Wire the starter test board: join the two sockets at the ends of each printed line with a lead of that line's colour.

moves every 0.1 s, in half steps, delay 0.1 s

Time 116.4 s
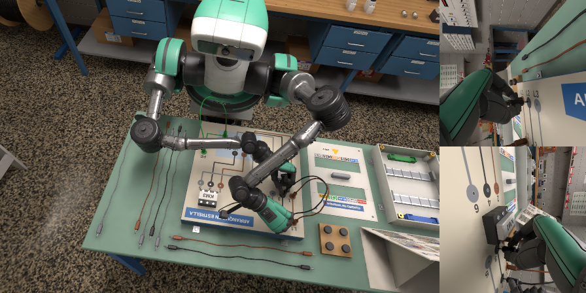C557 R566700339522571434597492524001t515535625i516558626m507544565r490542558l478541552e449675373 L560699311565571526456508589001t516464624i516441626m507455564r490457557l479459552e579627364

R498512500t501510497i502491497l500500501 L498512502
R498514498t502511497i502489497r499500499 L500512502t501494498i502508497
Rt502512496i502487496m500500499r499501499l500501500 Lt501492498i501510497
Rt503513496i502486495r500501498 L504506501t502490497i502511496m500500499r500500499l500500499
Rt503515495i503484494m500501498l500500499 Lt502488496i502512496
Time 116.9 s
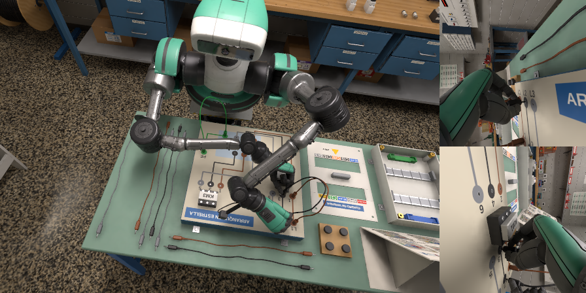C557 R566701339522571433597492524000t513537624i516558626m507544564r490543557l478542552e449676373 L559701311566571526456508589000t514463624i516441625m507455564r490457557l479459552e578627364

Rt503516495i503483494 Lt502487496i502513495
L502504500i502514495
hold
hold
hold
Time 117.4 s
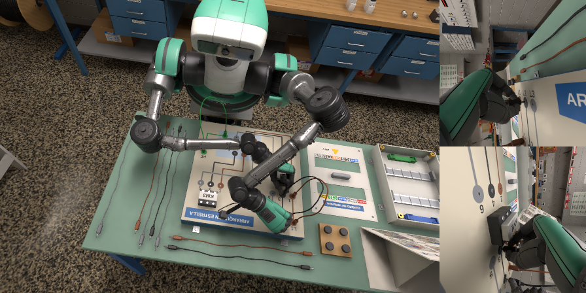C557 R566701339522571433597492524000t513537624i516559626m507545563r490543556l478541551e449676373 L559701311566571526456508589000t513463624i516441625m507455563r490457556l478459551e578627364

hold
hold
L502502500
L504500501
L504506501
L502514500
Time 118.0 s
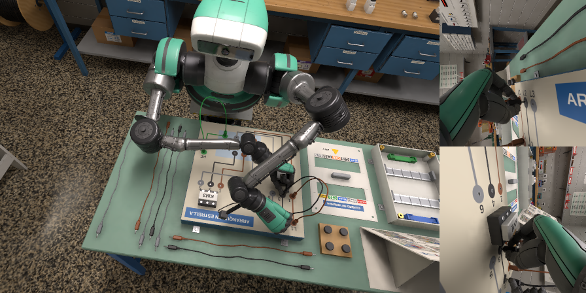C557 R566701339522571433597492524000t513537624i516559626m507545563r490543556l478541551e449676373 L560701311565571526456508589000t514463624i516441625m507455563r490457556l478459551e578627364

hold
hold
hold
L504506503
hold
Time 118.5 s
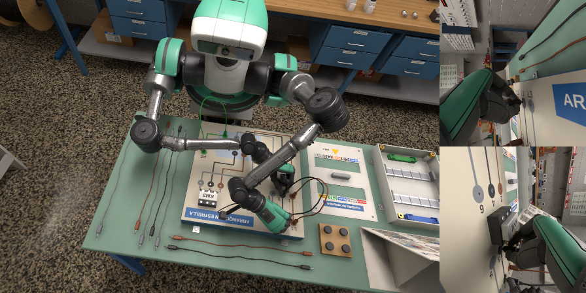C557 R566701339522571433597492524000t513537624i516559626m507545563r490543556l478541551e449676373 L559702311566571526456508589000t513463624i516441625m507455563r490457556l478459551e578628364

Lt504487496i502513496m500500499r500499499
R500502498t503513495i502485494m500499501r500500501 L502504500t502494498i501506498
R500500498t503504498i501494497m500500502r500500503l501500501 L502500498t500501500i500501500m500500501r500501500
R502498498t502495500i500503499m500497507r500498507l501499505 L502498498i500499500m500500501r500501501
Rt502493500i500506499m499499506r500498508l501498507 Lt500502500i500499500
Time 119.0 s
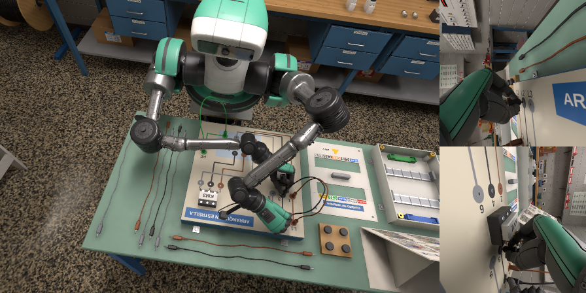C557 R566701339522571434597492524001t514536624i516559626m507545564r490543558l478541552e449676373 L560702311566571526456508589001t513464624i516440626m507455563r490457556l478459551e578628364

R502490498500498502500t501493500i499506500r500498506 L504488501504502501500t500502500i500498500
R500476498497494506500m500500502r500499503l500499504 L504472503506506503500t500503500i499497500
R503468496495490509500t500498500i499501500m500500502r500500502 L503464504510510503500t500503500
R503472494495490509500m500500502r500500501 L503466504510512503500t501503500m500500502r500501502l500501501
R503480494497492508500t500501500m500500502 L504478503508510503500t502503500m499499504r500500504l500501503
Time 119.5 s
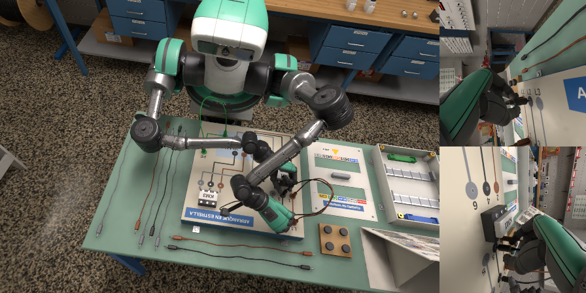C557 R566697338522571433596498529010t515529624i515564625m506543571r490540566l478539559e450671372 L560697311566571526460503592007t512468624i515437626m507455564r490458557l478459551e582625366

Rt500501500m500500502 L502490500m499501506r500501503l501503504
Rm500500502 Lm499500504r500503504l501501505
Rm500500502 Lm500502505r500502504
Li500502500m500501505r500500505l500500503
R500500502t500504500i500496500 Lt501496501i501506500l500500503
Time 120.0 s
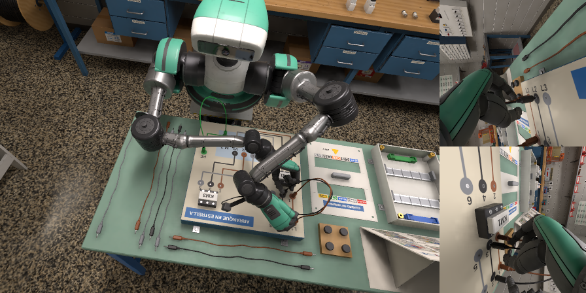C557 R566695337522571433595500531009t515530624i515564625m507543574r490540566l478539560e451670372 L561695311566571526463500593009t514470624i515436626m506457571r490461563l479461557e583624367

R501500504 L503500496i501506500
R501500504t500504500i501496500 Lt501496500i501507499
R501500504t500504500i501496500 Lt500494500i500506500
Rt500504500i501496500 Li500505500
Rt500504500i500496500 Lt500495500i501505500
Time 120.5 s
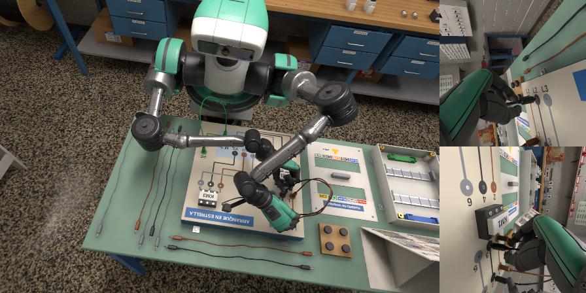C557 R567695338522571433595500531001t515535624i516559625m507543574r490540566l478539560e451670372 L561695311566571526463500593000t515464625i516444626m506457574r490459566l479461560e583624367

Rt500504500i500496500 Lt500498499i500503499
R500502500t500504500i500496500 Lt501490497i502512496m500500499r500500499l500500499
R498504500t499500500i500498500 L498504502t502481493i504520492m500500497r500500497l501500497
R496510497t501509497i502491497m500500499r500500499l501500499 L497510504t503475490i505523489
R496516497t502517494i503482493m500500497r500500497l501500497e494502501 L496518503t503473490i505523489m500500497r500500497
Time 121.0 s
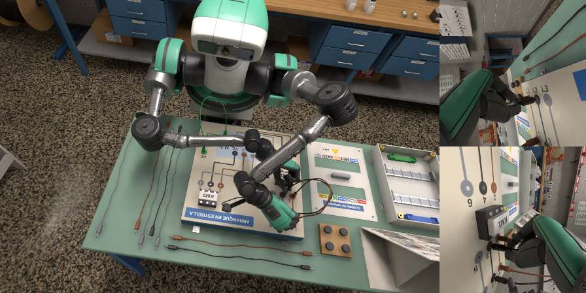C557 R567696338522571433595500531000t514538625i516556626m507543574r490540566l478539560e451670372 L561695311566571526463501593000t515464625i517450625m506457572r490459564l479461558e583624367

R494522497500500500500t503523491i504478490 L497524504m500500497r500500497l501500498
R495526495m500500497r500500497l501500497 L497528504i505524489m500500497l500500498
R493530493m500500497r500500497l501500497 L499532504m500500497r499500497l500500498
R495530491m500500497 L502532502m500500497r499500497l500500498
Rt506520492m500500497r500500497l500500498
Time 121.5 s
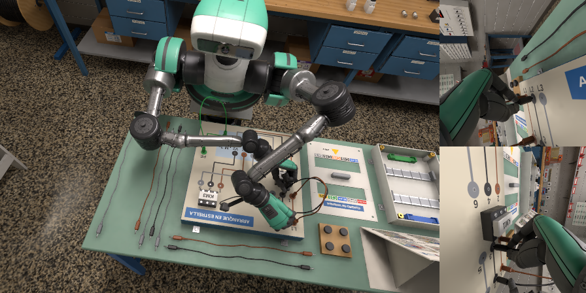C557 R566697339523570432595499532000t511540624i516556626m507543570r490540562l480539555e449671373 L560696312566571525463502593000t510461624i516446626m506457567r490460560l479461555e582625366

Rm500500497r500500497l500500498 L504528503506500503500t507476491m500500497r500499497l500499498
hold
Rm500500497r499501498l500501498
R495528489 Lm500499498r500499499l500499499
hold
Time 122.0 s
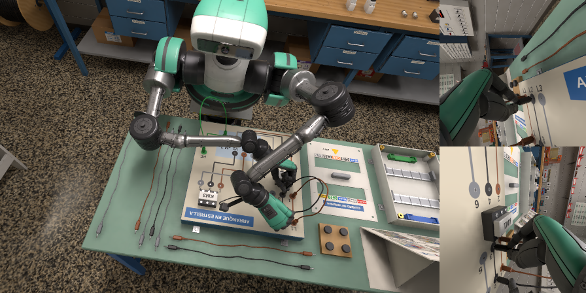C557 R566697339524569432595498532000t511540624i516555626m507544565r490540558l479540552e449672373 L559696312566571525463502593000t509460624i516446626m506457564r490459557l478460552e582625366

R497522490t506519492i504479491
R501510492t505509496i502489495m500500502r500500502l500500502 Lm500499500r500499499l500499499
R505500493t504496500i500502499m500500507r500499506l500499503
R505494491t504490501i499508500m500500506r500500505l500499506
R505490491t503489501i499509500r500500504
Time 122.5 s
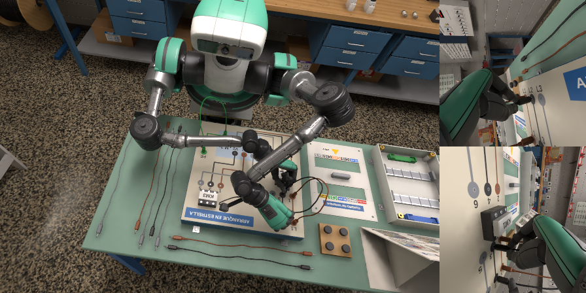C557 R566697338522571433595500531000t513538624i516556625m507543569r490540561l478540554e450671372 L559697312566571525463502593000t509460624i516446626m506455563r490458556l478458551e582625366

Ri499509501m499500502r500500502l500500504
Rt500497500i499503500m499500502r500500502
Rm500500502r500500502
Rt500501500i500499500m500500502l501500501 L503520506
Rr500500501
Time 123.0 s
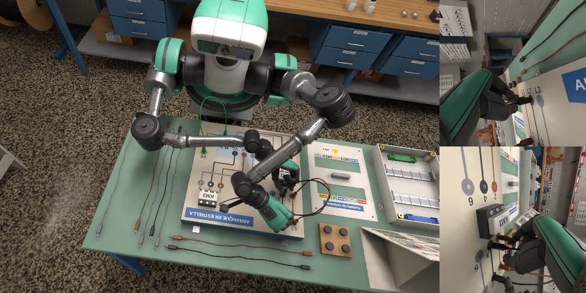C557 R566696338522571433595500531010t515529624i515565625m506543573r490540565l478539559e451670372 L559698311566571525463502593000t509460624i516446626m506455563r490458556l478458551e582625366

hold
hold
R502502498
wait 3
R500502500t500503500i500497500 L506514503
R498502502t500505500i501495500 L508510499
Rt500505500i501494500 L508518501
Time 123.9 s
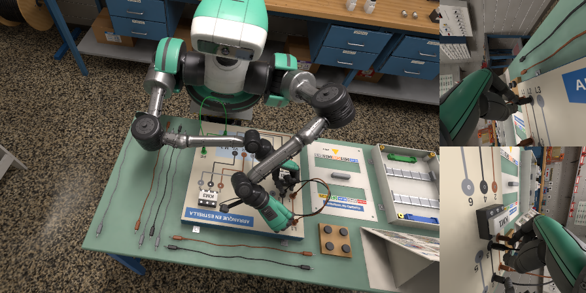C557 R566696338522571433595500531006t515532624i516562626m506543574r490540566l479539560e451670372 L560697311566571525463501593000t509460624i516447626m506455563r490458556l478458551e582625366

Rt500505500i501494500 L505524505
Rt500504500i500495500 L503526506
R502502498t500505500i500494500
Rt499505500i500494500
R503504496t500503500i500498500
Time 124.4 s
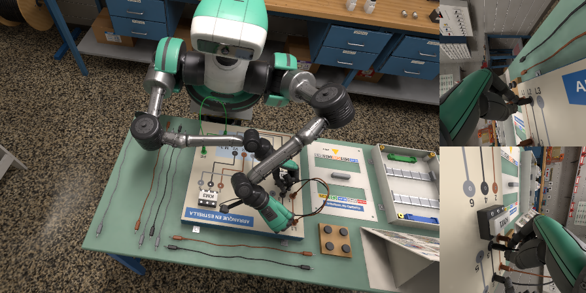C557 R566696338522571433595500531000t515537625i516556627m506543574r490540566l479539560e451670372 L560698311566571525463502593000t509460624i516446626m506455563r490458556l478458551e582626365

R503508496t501509497i502489496m500500499r500500499l500500499
R501512494t502519493i503480492m500500497r500500497l500500497
R499520494t503526490i505475489
R495528493t503527490i502476489m500500497r500500497l501500497e492506501
R493534493t505523492i499486493m500500497r500500497l501501497
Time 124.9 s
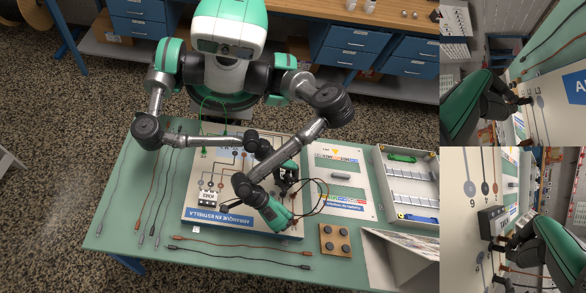C557 R566697339523570433595499532000t510540624i519544623m506544571r490540563l479539557e450671372 L560698311566571525463502593000t509460624i516446626m506455563r490458556l478458551e582626365

R494536487t506514496i501493497m500500497
Rt507508499i500497499m500500497r500501498
R498524482m500500499l500500499
Rr500501500l500500501
R504520486502500502500t508503500m500500501r500500501l500500501
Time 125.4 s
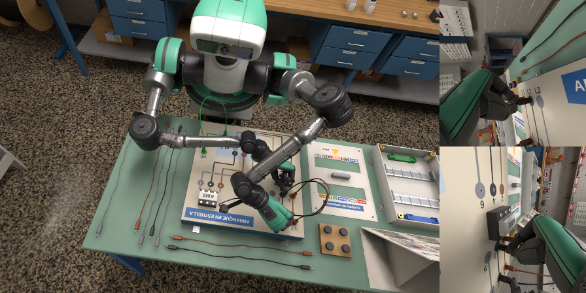C557 R565699339523570432595499531000t507548622i518544623m506544568r490541560l479540554e449672373 L559698311566571525463502593000t509460624i516446626m506455563r490458556l478458551e582626365

hold
Rm500500501
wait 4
R508510487t509502500i500499499m500500501r500500501l500500501
R510502487t509494502i499506502m500500502r500500502l500500502
R510502487t508485502i497516502m500499504r500499504l500499503
R508502489t507483502i497521503m500500505
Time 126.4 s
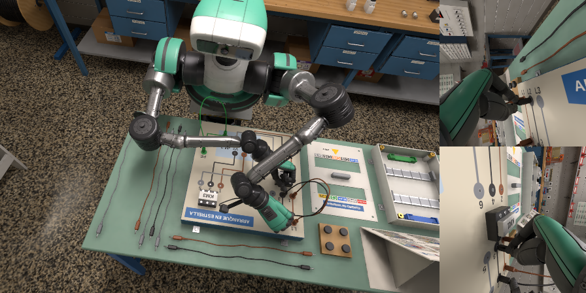C557 R565698339522571433595500531000t508545622i518543622m506544571r490541563l478540557e449671372 L559698311566571525463502593000t509460624i516446626m506455563r490458556l478458551e582626365

R506496487t508481502i497521503m500500504r500500502l500499502
R508490487t508485503r500500501
R510486483t503496501i497520505
R512492487i496521505
R510496489i496523505
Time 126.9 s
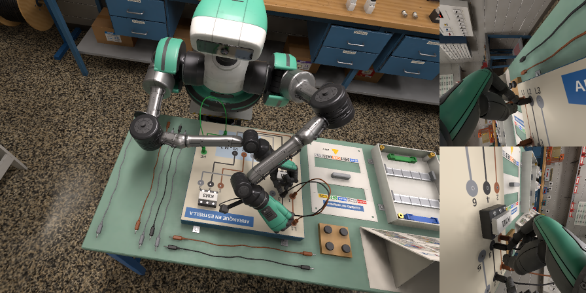C557 R566696338522571433595500531004t515529624i517551621m506544575r490540566l478539559e450670372 L559698311566571525463502593000t509460624i516446626m506455563r490458556l478458551e582626365

Ri496526506
Ri499509502
Ri501494499
Rt500502500
R503502496t500506500i501489499
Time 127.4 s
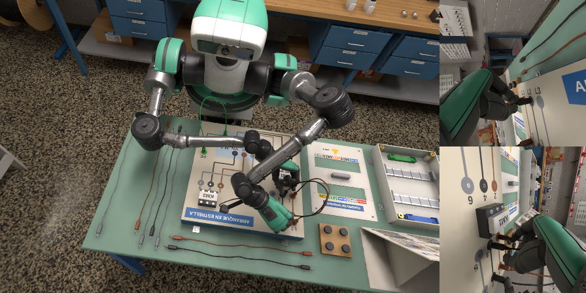C557 R567696337522571433595500531011t515530624i515568626m506544574r490540566l478539559e451670372 L560698311566571525463502593000t508460624i516446626m506455563r490458556l478458551e582626365

R505502493t500505500i501494500
R507502493t500504500i501494500
Rt500504500i501494500
R502502498t500504500i500494500
Rt500505500i500494500
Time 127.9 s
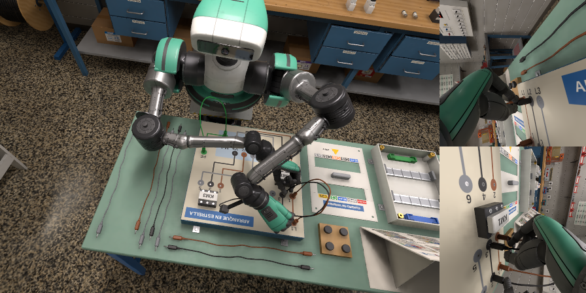C557 R567696337522571433595500531000t515537625i516558626m506544574r490540566l478539559e452670372 L560698311566571525463502593000t508460624i516446626m506455563r490458556l478458551e582626365

Rt499505500i500494500
Ri501494499
R500506498t500507498i501491498m500500499
R498510500t502515495i503484495m500500497r500501498l501501498
R496518501t503521492i504478491r500500497
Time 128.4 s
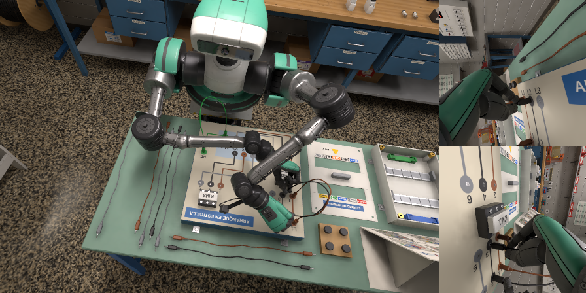C557 R567696337522570433595500531000t514540625i516554626m506544573r490540565l478539559e451670372 L560698311566571525463502593000t509460624i516446626m506455563r490458556l478458551e582626365

R494526499t504524490i505475489m500500497l501501497
R494534497t504524490m500500497r500500497e492508503
R492538497m500500497r500500497l500500498
R490540497m500500497l500500498
Rm500500497r500500497l500500498
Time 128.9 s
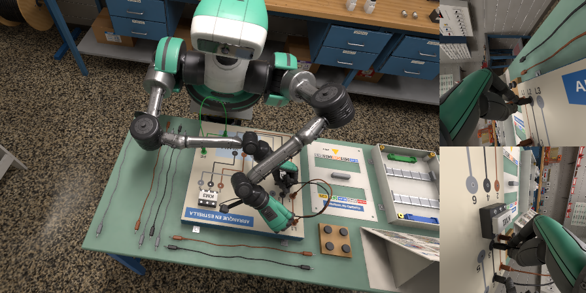C557 R566697337524569432595498532000t511544623i516553626m506544569r491540561l479540555e450671372 L560698311566571525463502593000t509460624i516446626m506455563r490458556l478458551e581626365

hold
Rt506519492m500500497r500501497l500501498
Rm500500497
R498526500t506515494i504479491m500500499r499500499l500500499
R502510502t505502498i502492496m500500504r499500503l500500502
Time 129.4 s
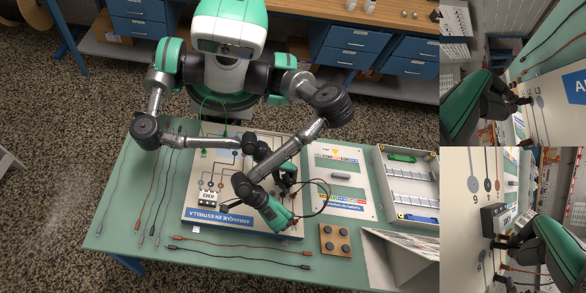C557 R566697337524569432595498532000t511545623i516554626m506544565r491541557l479541553e449671373 L560698311566571525463502593000t509460624i516446626m506455563r490458556l478458551e581626365

R504500501t504489501i499506499m500500506r500499504l500500504
R504494501t504486501i499510499m500500506r500500507l500499503
R502494500t503485501i498512500m500501504l500499502
Rt501491501i499509500m500500502l500500502
R503500496t500498500i500503500m500500502r500500502l500500502
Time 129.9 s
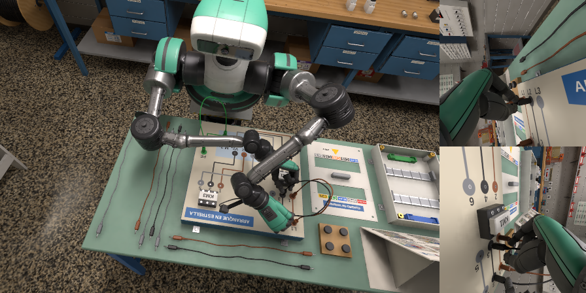C557 R566696338522571433595500531011t515528624i515564625m506544572r490540565l478540557e451670372 L559698311566571525463502593000t508460624i516446626m506455563r490458556l478458551e581626365

hold
Ri500499500
Rm500499501l501500501
hold
R503504494m500500501
Rl500499501
hold
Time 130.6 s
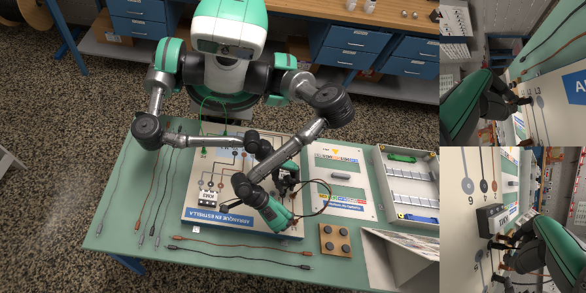C557 R567696337522571433595500531009t515529624i515565625m506543574r490540566l479540559e451670372 L560698311566571525463502593000t508460624i516446626m506455563r490458556l478458551e581626365

hold
Ri500501500
R500502500t500504500i500497500
R500502502
R500502502t500504500
Rt500504500i500496500
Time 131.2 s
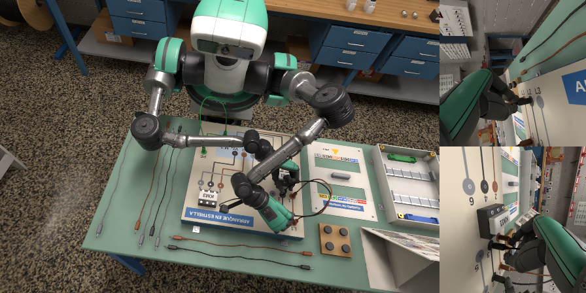C557 R566696338522571433595500531005t515533624i515562625m506544574r490540566l478539560e451670372 L559698311566571525463502593000t508460624i516446626m506455563r490458556l478458551e581626365

R502502498
Rt500503500i501496500
Rt500503500i501496500
Rt499504500i500496500
R503506496t500504500i500496500
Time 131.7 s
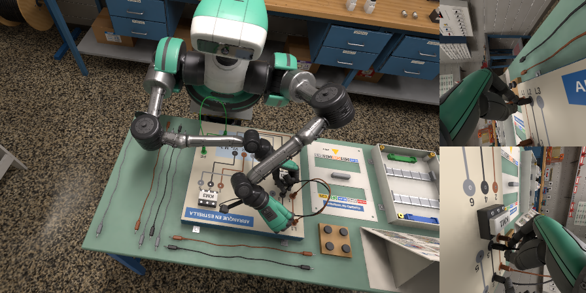C557 R566696338522571433595500531000t515537624i516557625m506544575r490540566l478539560e451670372 L559698311566571525463502593000t508460624i516446626m506455563r490458556l478458551e581626365

R503512494t499500500
R499520494t501507498i501492498m500500499r500500499l501500499
R495526495t502515495i503485495m500500497r500500497l501500497
R493534495t503522491i504479490
R493540493i504478490m500500497r500500497l501500497e492510501
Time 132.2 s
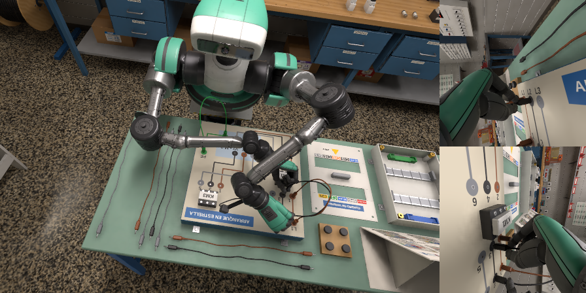C557 R566697338524569432595499532000t513541624i516556626m506544572r490540564l479539557e450672373 L559698311566571525463502593000t509460624i516446626m506455563r490458556l478458551e581626365

R493540493t504520492m500500497r500500497l501500497
Rm500500497
Rm500500497r500500497l500500498
Rm500500497r500500497l500500498
hold
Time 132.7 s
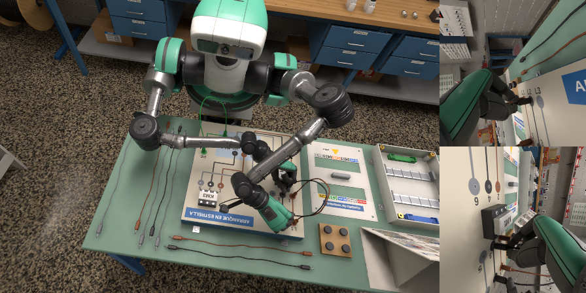C557 R566697338525569432595497532000t513542623i516556626m506544568r490540559l479539554e449672373 L559698311566571525463502593000t509460624i516446626m506455563r490458556l478458551e581626365

R499528496t504516494i503481492
R502510498t503504498i501492497m500500502r500500503l500500503
R504500497t503492500i500504499m500499504r500500504
R505494495t502489501i499508500m500498505r499501507l500500506
R504492497t501489501i499509500m500499504r499501504l500501504
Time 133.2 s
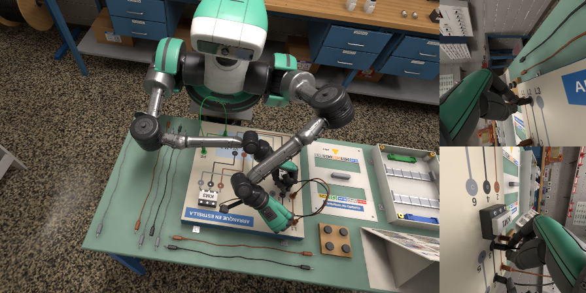C557 R566697338522571433595499531001t515535624i516559625m507543571r490540563l479539557e450671372 L559698311566571525463502593000t508460624i516446626m506455563r490458556l478458551e582626365

Ri499507501m500500502r500501503l500500503
Rt500498500i500502500m500501502
Rr500500501
hold
Rt500505500i500496500
R500502498t500505500
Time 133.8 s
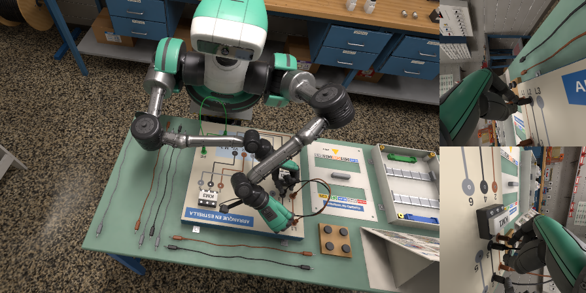C557 R566696338522571433595500531008t515530624i515564625m507543574r490540566l479539559e451670372 L559698311566571525463502593000t508460624i516446626m506455563r490458556l478458551e582626365

R500502500t500505500i500495500
Rt500505500i501495500
Rt500504500i501495500
Rt500504500i501495500
Rt500505500i500495500
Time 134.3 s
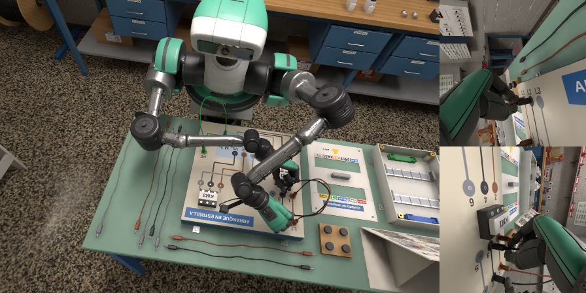C557 R566696338522571433595500531000t515537625i516556626m507543574r490540566l479539559e451670372 L559698311566571525463502593000t508460624i516446626m506455563r490458556l478458551e582626365

Rt500505500i500497500
R503504496t500507498i501493498
R503510494t502516494i503483494m500500497r500500497l500500498
R501516494t503523490i505476489l501500497
R499524496t503523490i505476489m500500497r500500497
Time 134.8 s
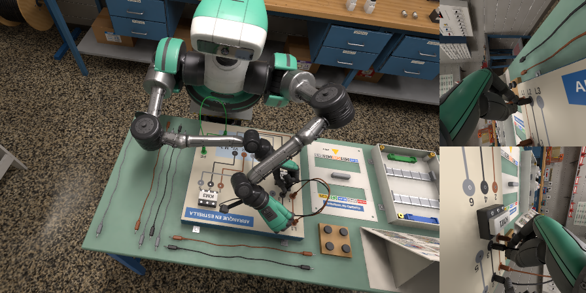C557 R566696338522570433595500531000t514540624i516555626m507544572r490540564l478539558e451670372 L559698311566571525463502593000t508460624i516446626m506455563r490458556l478458551e582626365

R495532495m500500497r500500497l501501497
R493538495t504522491m500500497r500500497
R492540497m500500497l500500498e492508503
R492540499m500500497r500500497l500500498
hold
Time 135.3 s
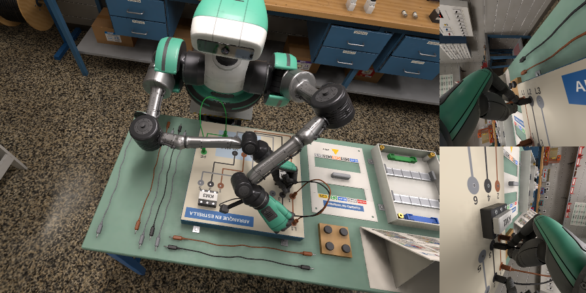C557 R566697337524569431595498532000t511544623i516555626m507544567r490540560l479540554e449671373 L560698311566571525463502593000t509460624i516446626m506455563r490458556l478458551e581626365

Rm500500497r500501497l500501498
hold
hold
Rm500501498r500501499l500501499
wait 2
R498524500t506514494i504481492m500500501
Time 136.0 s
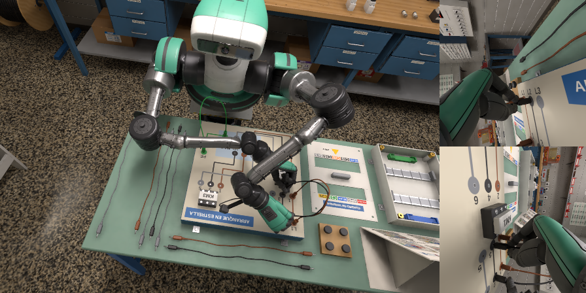C557 R566697337525569432595498532000t511544623i516555626m507545563r490542557l478541552e449671373 L559698311566571525463502593000t508460624i516446626m506455563r490458556l478458551e581626365

R501508504t505501499i501494497m500499505r500500503l500499501
R505498505t504489501i499506499m500499509r500499504l500499504
R506494503t504486501i499509499m500499506r500499508l501498507
R504494503t504487501i499510500
Rt501492501m499500502
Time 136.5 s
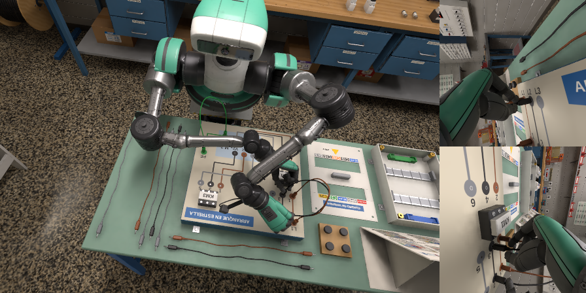C557 R566696338522571433595500531007t515531624i515563625m507543571r490540564l479539558e451670372 L559698311566571525463502593000t508460624i516446626m506455563r490458556l478458551e581626365

Rt500498500i500502500r500500502l500500502
Rm500500502
R503502496t500503500m500500502
Rt500505500i500497500
R500502498
Rt500504500
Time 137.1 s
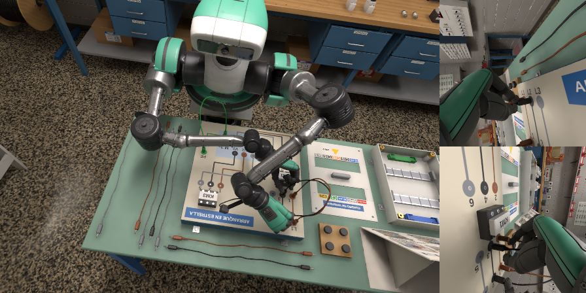C557 R566696338522571433595500531007t515532624i516563625m506543574r490540566l479539560e451670372 L559698311566571525463502593000t508460624i516446626m506455563r490458556l478458551e581626365

Rt499504500i500497500
Ri500497500
Rt500504500i500497500
Rt500504500i500497500
Rt500504500i500497500
